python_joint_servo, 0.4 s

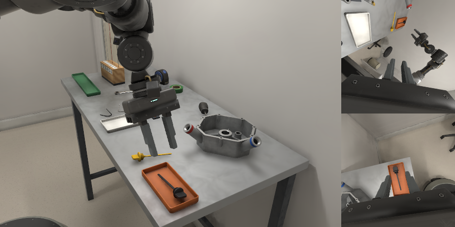R joints 122 54 -137 122 -82 -10 63, 432 -493 148, 9 -39 -92, -100 -1 -9, 38. L joints 90 20 -104 78 -21 56 -12, 527 -34 226, -45 -82 -36, 9 -44 89, 18. Torso joints 716. Camera 181 -959 499, 45 77 -45, 87 -50 1
right.servo_j([2.135, 0.935, -2.388, 2.136, -1.429, -0.171, 1.108])
right.gripper.move(0.038)
left.servo_j([1.578, 0.355, -1.809, 1.363, -0.374, 0.981, -0.202])
left.gripper.move(0.018)
torso.move(0.716)

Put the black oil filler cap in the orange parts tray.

finish()
